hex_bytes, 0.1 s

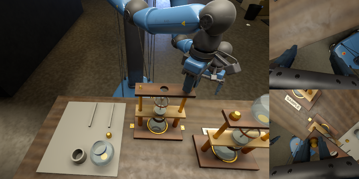R 182 353 338, 0 100 0, -69 0 -73, 25. L 380 569 525, 1 100 -9, -80 6 60, 94. Base. Camera 648, -2 74 68, 100 2 0

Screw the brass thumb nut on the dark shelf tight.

8008008008008007C791C800800800800800800000800800800
